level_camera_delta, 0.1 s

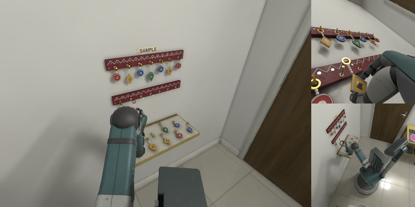R -129 504 715, -55 -24 80, 76 -53 37, 19, tips 15 22 124, 15 66 125, 6 44 63. Base. Head -86 32. Camera 1511, 0 53 85, 100 0 0

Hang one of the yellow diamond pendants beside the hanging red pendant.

R494503510500499500485t501514497i502487496m500500500 B500500500 E501500
